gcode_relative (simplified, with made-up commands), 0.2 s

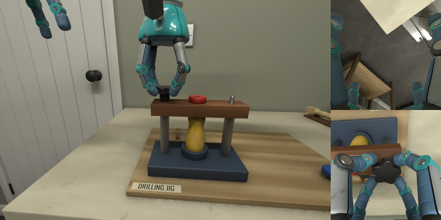R 446 -18 173, 0 -1 -100, 83 56 -1, 36, tips 0 -25 123, 22 0 123, 0 25 123, -26 0 123. L 407 196 270, 0 0 -100, 0 -100 0, 126, tips 0 73 123, 73 0 123, 0 -73 123, -73 0 123. Base. Camera 170 -5 215, 95 -5 -30, -5 -100 0

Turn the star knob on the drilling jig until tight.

T1 G91 G1 X-0.2 Y-0.5 Z-0.4 A-0.2 B-0.5 C-21.1 S15.9
T1 M100 (thumb) 0.0 20.7 -10.8
T1 M100 (index) -24.3 0.0 -17.7
T1 M100 (middle) 0.0 -27.4 -17.6
T1 M100 (ring) 27.0 0.0 -17.4
